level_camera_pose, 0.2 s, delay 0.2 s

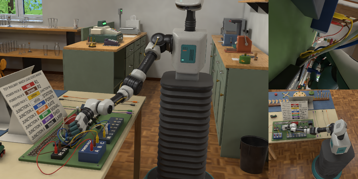R -304 603 1347, -82 44 -37, 41 -1 -91, 0, tips 16 36 106, 19 57 108, 6 46 63, -11 43 56, -22 42 51. Base. Camera 1416, 1 26 96, 100 -2 0
R424651587418544463541499409000t500500500i500500500m500500500r500500500l500500500 B500500500

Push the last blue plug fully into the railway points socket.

R424653587418545463541500409000t504516491i502484489
